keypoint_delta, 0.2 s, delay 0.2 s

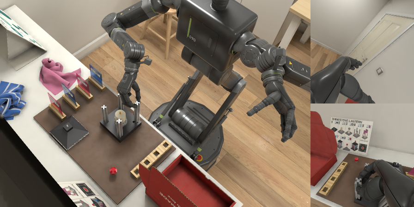R -19 1220 793, 39 84 -39, -70 -1 -71, 12, tips 15 32 124, 24 59 125, 6 58 125, -10 40 61, -20 37 57. L 370 832 483, -61 19 -77, -79 -4 61, 96, tips 15 12 123, 21 -106 124, 4 -106 125, -13 -107 122, -28 -104 102. Base. Camera 2205, 5 84 55, 100 -5 0

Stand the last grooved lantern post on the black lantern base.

R497507501492500492508501509t502515495i498491497m500493497r500500500l501500500 L500500499501501501501500501 B500500500
